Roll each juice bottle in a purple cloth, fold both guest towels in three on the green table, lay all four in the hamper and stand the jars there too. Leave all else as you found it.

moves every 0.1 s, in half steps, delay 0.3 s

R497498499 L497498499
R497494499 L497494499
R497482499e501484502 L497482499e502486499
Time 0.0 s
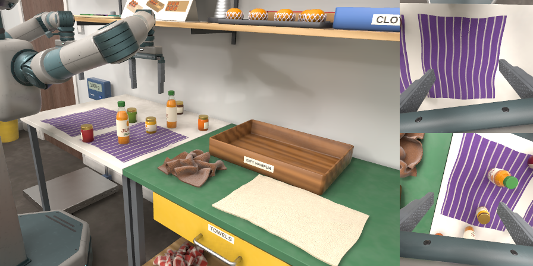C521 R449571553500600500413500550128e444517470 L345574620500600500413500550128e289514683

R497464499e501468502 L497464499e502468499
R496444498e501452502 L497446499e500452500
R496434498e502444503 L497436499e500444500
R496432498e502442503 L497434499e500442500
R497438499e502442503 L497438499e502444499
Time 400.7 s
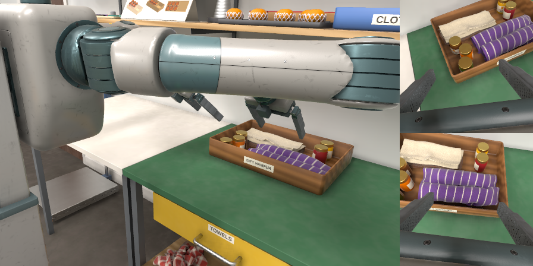C521 R569582478543574551576501435128e565517364 L512581515562567541556500417128e428519559

done
